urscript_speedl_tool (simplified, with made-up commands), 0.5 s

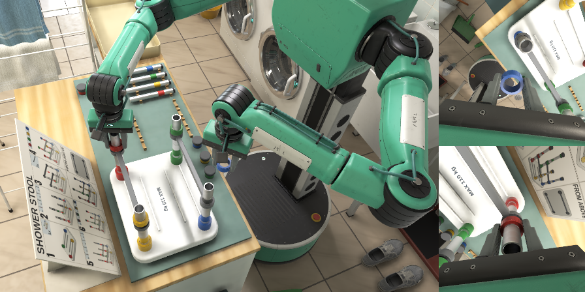R -221 864 676, 0 100 0, -100 0 -5, 37. L 79 777 564, 1 100 0, -93 0 38, 36. Base. Camera 1906, 7 78 62, 100 -8 0

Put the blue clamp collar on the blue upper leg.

right: speedl(in_tool([0.000, 0.001, 0.000, 0.00, 0.00, 0.00]), a=5)
right: rq_move(184)
left: speedl(in_tool([0.096, 0.030, 0.037, 0.00, 0.00, -0.42]), a=5)
left: rq_move(194)
set_base([0.000, 0.000, 0.000])
